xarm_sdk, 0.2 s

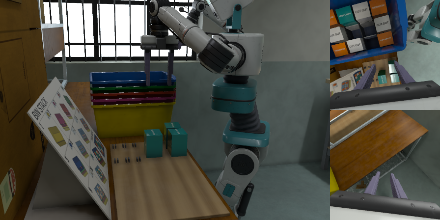R 425 -327 1209, 45 9 -89, -20 -96 -20, 38. L 277 404 1129, 1 0 -100, -88 -48 0, 68. Base. Camera -95 1447 1330, 30 -91 -27, -95 -32 2
right.set_servo_cartesian([424.8, -327.5, 1208.6, -167.4, -24.1, -17.1])
right.set_gripper_position(251)
left.set_servo_cartesian([277.1, 403.8, 1128.5, -179.8, -0.4, -61.4])
left.set_gripper_position(451)
base.move(0.0, 0.0, 0.0)

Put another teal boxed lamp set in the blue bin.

right.set_servo_cartesian([424.9, -327.5, 1208.5, -167.5, -24.1, -17.1])
left.set_servo_cartesian([269.4, 410.0, 1122.5, -179.7, -0.2, -61.6])
